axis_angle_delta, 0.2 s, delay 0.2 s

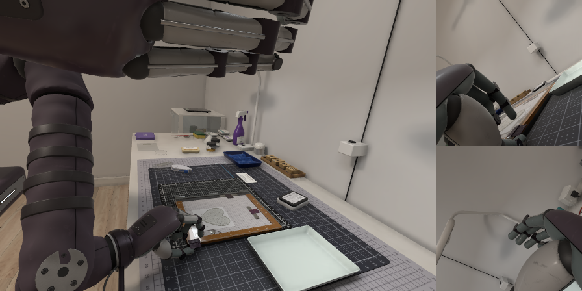R 536 -315 436, 73 67 14, 69 -72 -10, 114, tips 15 -24 137, 21 109 141, 4 109 141, -13 110 136, -28 111 118. L 597 -127 33, 69 31 -65, -59 -26 -76, 11, tips 15 -22 140, 15 -61 141, 7 -35 80, -9 -32 70, -22 -32 63. Camera 485 -503 366, 36 89 -27, 93 -35 8

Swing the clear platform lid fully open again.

right position: 0.0 0.0 0.0; rotation: -0.75 -0.66 -0.03 0.1
left position: -1.1 0.0 -0.2; rotation: -0.01 -1.00 -0.01 0.3; gripper: 0.9; thumb: 0.0 -0.2 0.0; index: 0.0 0.0 0.0; middle: 0.0 0.0 0.0; ring: 0.0 0.0 0.0; little: 0.0 0.0 0.0
